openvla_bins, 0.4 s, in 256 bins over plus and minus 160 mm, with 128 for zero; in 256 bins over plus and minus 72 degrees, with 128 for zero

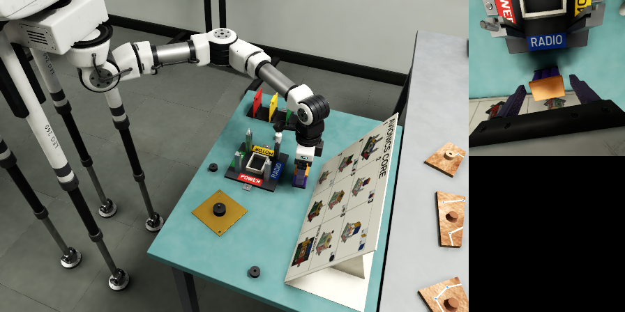R 199 38 1099, 1 69 73, 25 -70 66, 87. Base. Camera 884, -1 -69 -73

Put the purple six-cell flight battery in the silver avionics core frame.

128 128 129 128 128 128 109 128 128 128
